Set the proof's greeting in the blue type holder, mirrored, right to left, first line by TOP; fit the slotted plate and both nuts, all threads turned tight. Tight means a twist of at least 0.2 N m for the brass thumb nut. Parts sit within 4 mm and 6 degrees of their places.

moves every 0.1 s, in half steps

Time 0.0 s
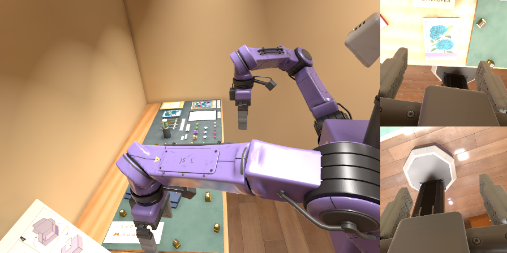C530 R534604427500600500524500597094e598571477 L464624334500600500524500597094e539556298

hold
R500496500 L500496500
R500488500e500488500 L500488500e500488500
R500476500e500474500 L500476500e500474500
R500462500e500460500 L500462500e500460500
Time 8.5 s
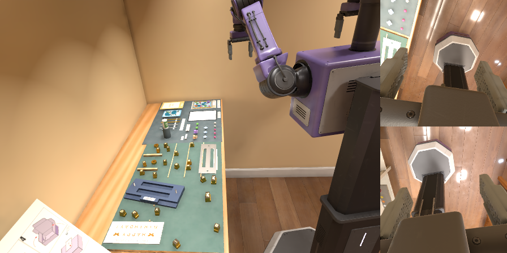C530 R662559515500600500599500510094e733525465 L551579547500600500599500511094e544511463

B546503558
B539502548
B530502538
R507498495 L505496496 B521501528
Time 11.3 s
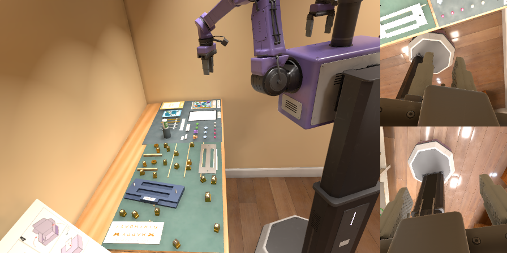C530 R644559536500600500597500526094e718526503 L510586518500600500555500584028e553500452

L474538448500470500500e527502509
L465562421498454501500e524502508
L459586394498436501500e513502506
L457598377498428501500e496502506
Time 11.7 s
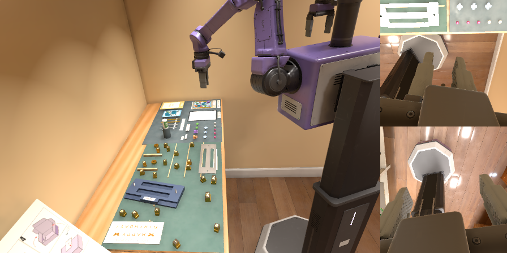C530 R644559536500600500597500526094e718526503 L504599502500600500525500597028e557500454

L459600370500426500500e485502510
L464600366500426500500e481508529
L470600366500424500500e468512534
L476600366498424501500
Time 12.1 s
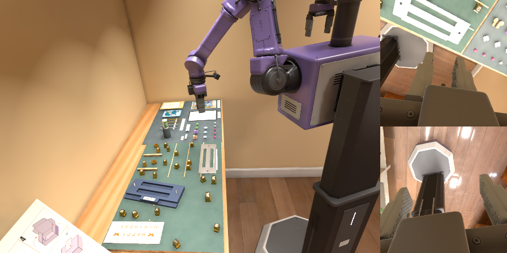C530 R644559535500600500597500526094e719525503 L497618477501600501477499597028e552501458

L482600365498424501500
L486600364498426501500
L491602360498426501500
L495602358498424501500
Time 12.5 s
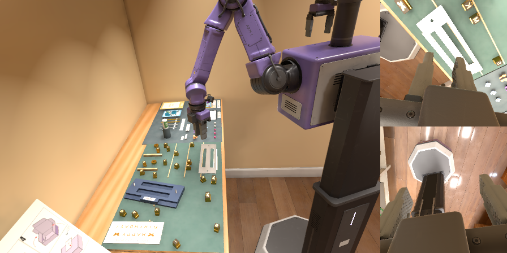C530 R644559536500600500597500526094e719525503 L494636452501600501434500575028e533505456

L499598363498428501500
L503586381498436501500
L507574395498444501500
L508564409498452501500e434550406
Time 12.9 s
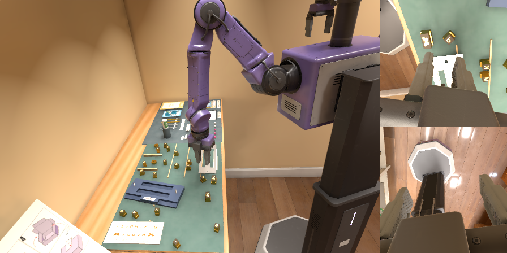C530 R644559535500600500597500526094e719525503 L495652429501600501409500542028e511513438

L507552429498462501500e450546436
L504542443498470501500e461540466
L503536452498476501500e469536480
L504534454500476500500e471536486
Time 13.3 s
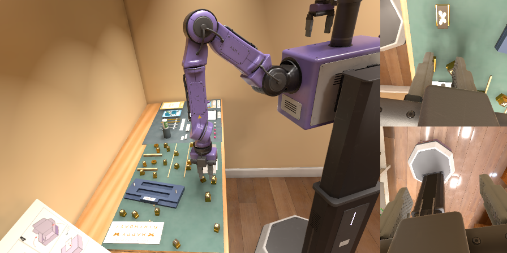C530 R644559535500600500597500526094e719525503 L496660418501600500403500523028e502521429

L504534454500476500500e469538497
L501532452501476502500e469540508
L502530454498476501500e470542511
L500522468498482501500e478532510
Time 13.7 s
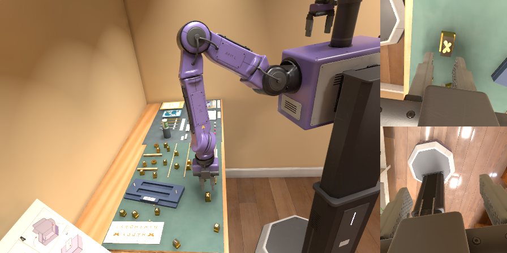C530 R644559535500600500597500526094e718526503 L496666410500600500400500508028e497529429

L502510482
L500502496
hold
hold
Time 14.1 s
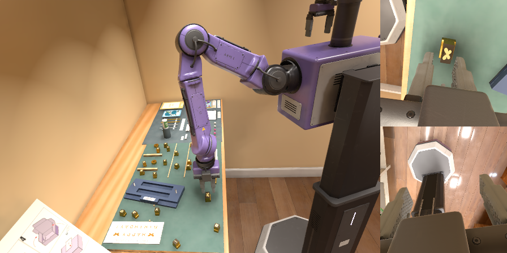C530 R644559535500600500597500526094e718526503 L496667408500600500400500506028e495531430

L500500500
L497504497
L494508496502498499500e491512505
L493512494e489516511
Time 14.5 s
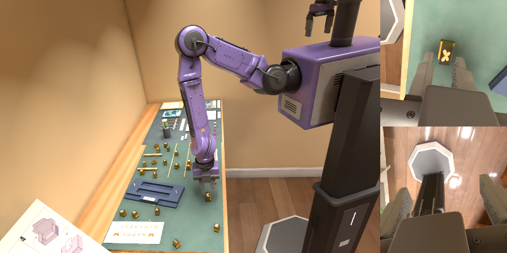C530 R644559535500600500597500526094e718525503 L496668408500600500400500505028e495532430

L493512494e490518512
L497516497e488520509
L499518498e488522507
L500520500e488524507
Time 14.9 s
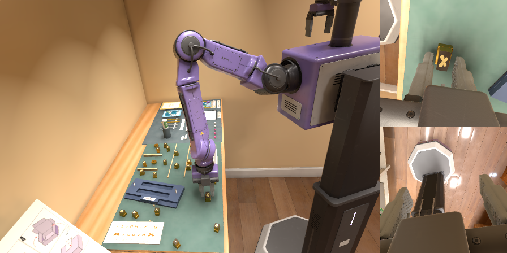C530 R644559535500600500597500526094e718525503 L495671407501600500400501505028e492535432

L500520500e488524509
L498516501e491520510
L500510500501500502472e493514509
L500506500
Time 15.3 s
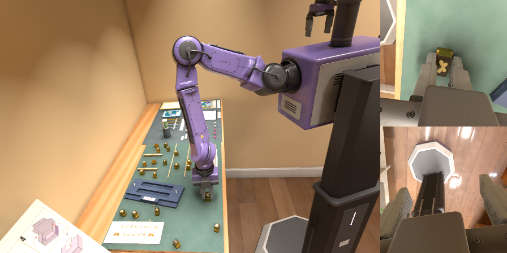C530 R644559535500600500597500526094e718526503 L495674407500600501400500505015e491539434

hold
hold
L500498500
L500476500e508484527
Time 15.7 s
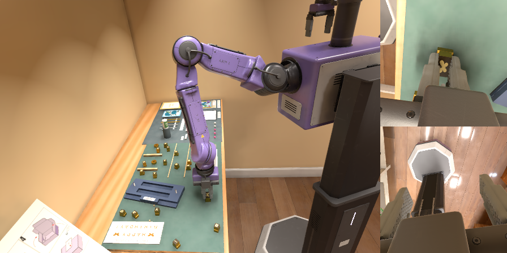C530 R644559535500600500597500526094e719525503 L495674407500600501400500505015e490540434

L497450499e520464541
L488436502499510498500
L469440508500526500500
L433460515500554500500
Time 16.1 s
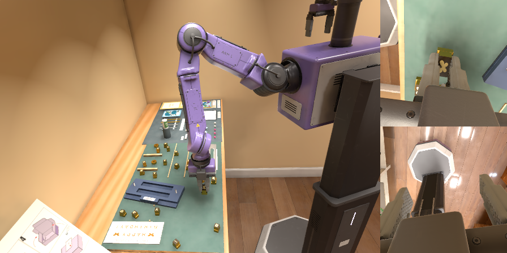C530 R644559535500600500597500526094e718526503 L493664408500600501401500512015e495532441

L396484521500578500500
L373498525500594500500
L365502528500600500500
L366500530501602502500
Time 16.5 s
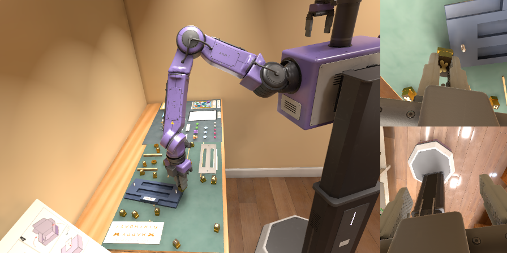C530 R643559535500600500597500526094e718526503 L468662413501600501428500569015e495535448

L368498529499604503500
L367496528501604502500
L367498528501602502500
L369504527501600502500
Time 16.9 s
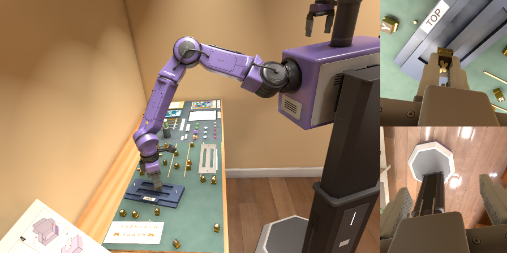C530 R644559535500600500597500526094e719526503 L443662419501600500487500599015e491543448

L375508527501594502500
L403510520501572502500
L436508512501548504500
L470506505501524504500
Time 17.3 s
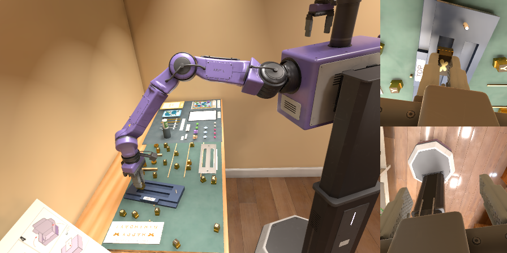C530 R643559535500600500597500526094e718526503 L426664422501600500531500595015e486553443

hold
hold
hold
L501498502
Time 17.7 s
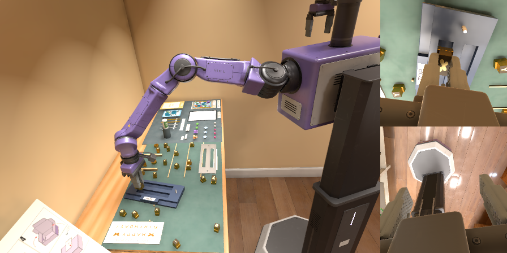C530 R644559535500600500597500526094e718526503 L426664422500600500533500595015e486554442

L501500502
L501506502
L500514500
L498520501
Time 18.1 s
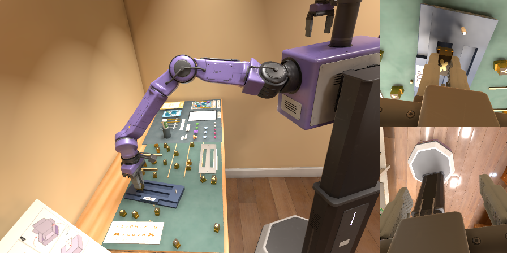C530 R644559535500600500597500526094e718526503 L426665422500600500532500595015e486555442

L500520500
L499518503
L500516500
L502516499
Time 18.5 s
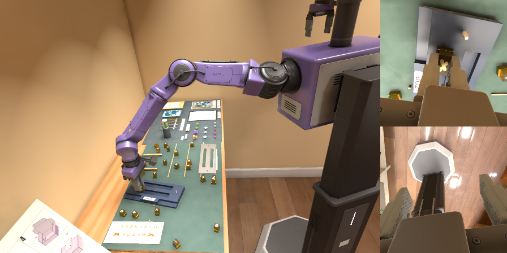C530 R644559535500600500597500526094e718526503 L425669422500600500532500595015e485558441

L502516499
L500510500
hold
hold
